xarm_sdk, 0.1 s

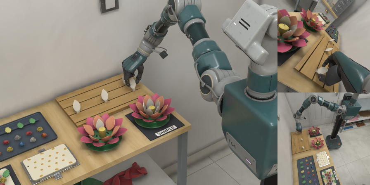R 129 -712 57, 5 -12 -99, 99 16 3, 14, tips 15 27 124, 15 67 125, 7 44 64, -10 41 58, -22 41 53. Base. Camera 659 681 1035, -30 -76 -57, -91 40 -5
arm.set_servo_cartesian([128.6, -712.2, 56.6, 178.3, 7.3, 99.0])
arm.set_gripper_position(125)
arm.move_thumb(15.2, 26.6, 124.3)
arm.move_index(15.3, 67.0, 124.9)
arm.move_middle(6.7, 44.4, 64.4)
arm.move_ring(-10.3, 41.4, 57.9)
arm.move_little(-21.7, 41.3, 52.5)
base.move(0.0, 0.0, 0.0)

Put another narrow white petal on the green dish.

arm.set_servo_cartesian([128.4, -712.5, 58.9, 178.3, 7.3, 99.0])
arm.set_gripper_position(1)
arm.move_thumb(15.3, 34.0, 122.5)
arm.move_index(16.1, 59.9, 123.4)
arm.move_middle(6.8, 44.5, 64.5)
arm.move_ring(-10.5, 41.6, 57.8)
arm.move_little(-21.0, 40.9, 52.7)
